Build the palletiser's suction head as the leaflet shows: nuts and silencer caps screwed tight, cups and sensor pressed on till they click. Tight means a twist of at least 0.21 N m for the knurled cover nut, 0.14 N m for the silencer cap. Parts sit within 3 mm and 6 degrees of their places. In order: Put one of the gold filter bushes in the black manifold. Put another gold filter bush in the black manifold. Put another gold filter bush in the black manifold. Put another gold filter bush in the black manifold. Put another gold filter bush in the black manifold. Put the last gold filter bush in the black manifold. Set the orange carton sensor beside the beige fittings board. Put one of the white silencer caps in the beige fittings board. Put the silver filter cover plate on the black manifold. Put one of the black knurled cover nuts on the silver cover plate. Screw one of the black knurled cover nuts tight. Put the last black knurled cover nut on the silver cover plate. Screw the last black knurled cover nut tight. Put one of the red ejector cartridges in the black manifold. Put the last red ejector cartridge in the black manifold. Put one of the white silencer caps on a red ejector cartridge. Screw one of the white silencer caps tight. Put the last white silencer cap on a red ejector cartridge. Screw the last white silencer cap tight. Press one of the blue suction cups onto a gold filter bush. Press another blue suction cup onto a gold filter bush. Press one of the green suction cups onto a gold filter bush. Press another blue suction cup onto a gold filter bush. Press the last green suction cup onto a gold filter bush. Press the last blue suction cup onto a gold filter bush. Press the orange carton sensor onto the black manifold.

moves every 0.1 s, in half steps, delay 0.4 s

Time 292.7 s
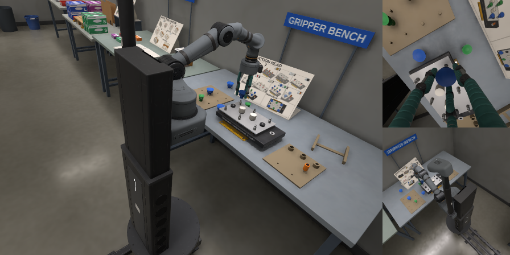C536 R587648550500600500561500579049e539561519

hold
R500502500
hold
hold
R500506500
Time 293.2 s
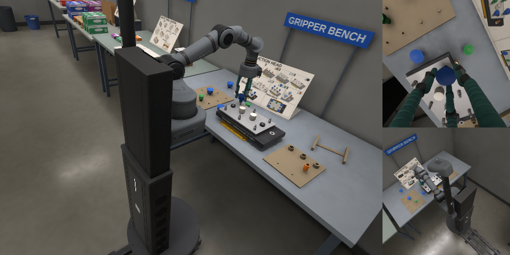C536 R587652550500600500561500579049e539564520

R500510500
R500512500
R500514500
hold
hold
R500510500
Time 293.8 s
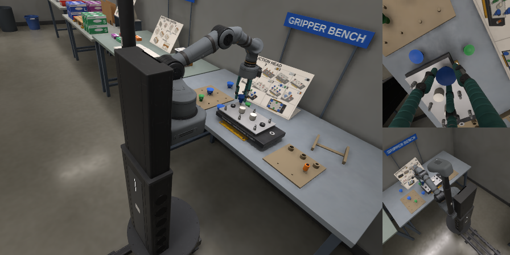C536 R587653550501600500561500579049e539564520

R500506500
R500500500
R500498500
R500496500
hold
